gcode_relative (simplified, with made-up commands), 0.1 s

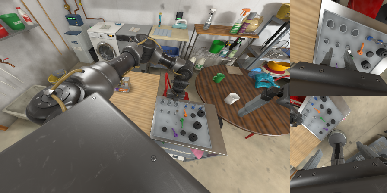R 368 -124 1358, 0 0 -100, 0 -100 0, 110. L 536 164 989, 0 0 -100, 58 -82 0, 35. Base. Head 42 53. Camera 106 49 1585, 45 40 -80, 66 -75 0

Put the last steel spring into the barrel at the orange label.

T2 G91 G1 X3.6 Y-15.0 Z-8.8
